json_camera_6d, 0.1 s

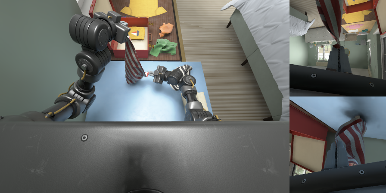R 28 -163 833, -73 -24 64, -29 96 2, 2. L -84 -284 470, 28 -57 77, -87 -48 -5, 2. Base. Head 0 66. Camera 1618, 0 -41 -91
{"right": {"position": [0.028, -0.163, 0.833], "rotation": [0.614, 0.172, 0.770, -0.292, 0.956, 0.019], "gripper": 0.002}, "left": {"position": [-0.084, -0.284, 0.470], "rotation": [-0.399, 0.662, 0.635, -0.874, -0.484, -0.045], "gripper": 0.002}, "base": [0.000, 0.000, 0.000], "head": [-0.002, 1.153]}

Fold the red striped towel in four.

{"right": {"position": [0.040, -0.188, 0.825], "rotation": [0.689, 0.091, 0.719, -0.270, 0.953, 0.138], "gripper": 0.000}, "left": {"position": [-0.093, -0.285, 0.480], "rotation": [-0.483, 0.616, 0.622, -0.834, -0.539, -0.115], "gripper": 0.000}, "base": [0.000, 0.000, 0.000], "head": [-0.002, 1.153]}
